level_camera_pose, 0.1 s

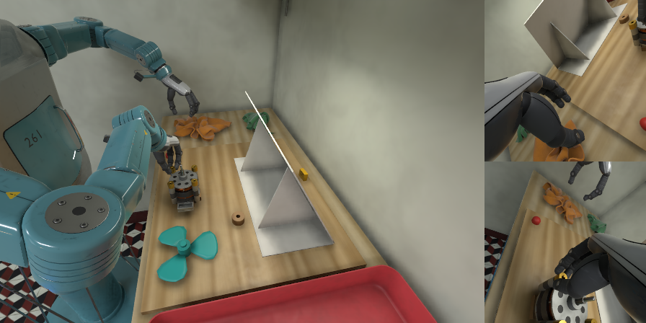R -211 431 550, 0 100 0, 29 0 96, 8, tips 14 34 124, 23 55 125, 5 59 125. L -222 380 827, 0 100 0, -98 0 20, 53, tips 15 -13 124, 24 -80 125, 6 -81 125. Base. Camera 547, 0 60 80, 100 -1 0
R447608387500600500529500596008t500500500i500500500m500500500 L445595457500600500402500520053t500500500i500500500m500500500 B500500500

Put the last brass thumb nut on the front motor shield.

R447608387500600500564500577000t499513496i499496499m500490495 Lm500501500
